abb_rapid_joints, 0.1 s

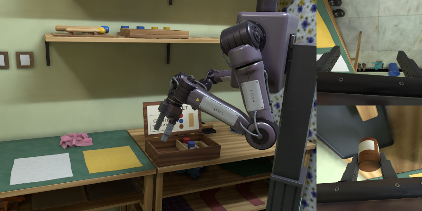R joints 16 45 -8 64 -63 -21 26, 530 -430 119, 36 24 -90, -56 83 -1, 37. L joints -25 2 5 139 -56 -102 94, 334 242 254, 28 26 -92, -69 72 0, 110. Torso joints 915. Base. Camera -198 1181 662, 49 -83 -27, -86 -51 4
T_ROB_R: MoveAbsJ [15.5,45.4,-7.6,63.7,-62.9,-20.9,25.9], vmax, fine, tool0;
T_ROB_R: g_MoveTo 37.3;
T_ROB_L: MoveAbsJ [-24.6,2.1,5.3,138.8,-56.1,-102.4,94.5], vmax, fine, tool0;
T_ROB_L: g_MoveTo 110.0;
Set_torso [914.8];
Set_base [0.0,0.0,0.0];

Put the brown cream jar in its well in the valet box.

T_ROB_R: MoveAbsJ [0.9,48.4,2.9,76.3,-62.5,-21.4,34.6], vmax, fine, tool0;
T_ROB_R: g_MoveTo 33.2;
T_ROB_L: MoveAbsJ [-24.6,2.1,5.3,138.8,-56.2,-102.3,94.5], vmax, fine, tool0;
Set_base [0.0,0.1,0.0];
